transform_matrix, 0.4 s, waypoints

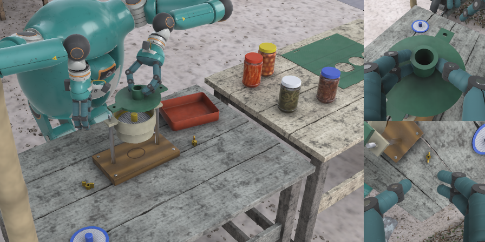R 431 -267 257, 0 0 -100, 66 -75 0, 36, tips 0 -27 145, 12 26 147, -12 26 147. L 444 -70 285, 31 -75 -58, -93 -38 0, 31, tips 0 24 145, 12 -25 147, -12 -23 146. Base. Camera 1465 -918 1110, -57 58 -58, 71 71 1
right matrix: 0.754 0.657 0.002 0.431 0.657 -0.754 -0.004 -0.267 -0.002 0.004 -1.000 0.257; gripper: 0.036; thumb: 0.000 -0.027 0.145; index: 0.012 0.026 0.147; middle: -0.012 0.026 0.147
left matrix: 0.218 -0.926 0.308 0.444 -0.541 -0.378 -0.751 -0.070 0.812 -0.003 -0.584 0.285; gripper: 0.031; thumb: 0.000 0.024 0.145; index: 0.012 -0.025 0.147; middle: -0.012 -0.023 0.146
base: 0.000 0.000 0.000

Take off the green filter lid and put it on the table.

right matrix: 0.713 0.701 0.001 0.431 0.701 -0.713 -0.010 -0.119 -0.006 0.008 -1.000 0.264; middle: -0.012 0.027 0.147
left matrix: 0.299 -0.860 0.414 0.595 -0.504 -0.511 -0.697 -0.024 0.811 -0.001 -0.586 0.271; gripper: 0.016; thumb: 0.000 0.013 0.142; index: 0.012 -0.016 0.145; middle: -0.012 -0.017 0.145
